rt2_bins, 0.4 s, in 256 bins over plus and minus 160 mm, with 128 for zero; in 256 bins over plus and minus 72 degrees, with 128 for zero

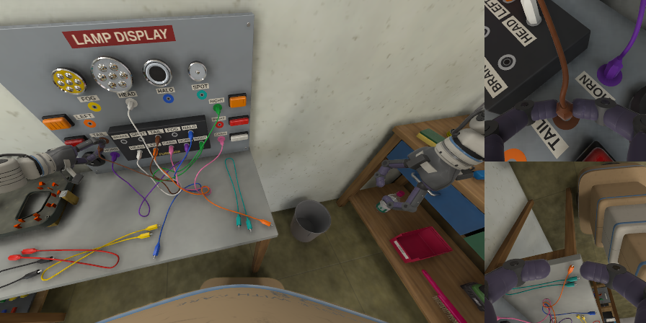R 321 -342 1070, 4 29 -96, -99 13 0, 26, tips 0 -22 130, 0 21 130. L 530 476 1015, 82 -37 -44, -13 63 -76, 8, tips 0 12 130, 0 -12 130. Base. Head 0 50. Camera 92 1 1471, 64 0 -77, 0 -100 0

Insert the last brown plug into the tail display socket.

0 128 128 128 128 128 128 202 128 128 128 128 128 128 136 130 128 128 127 129 255 128 128 128 128 128 128 128 128 128 128 128
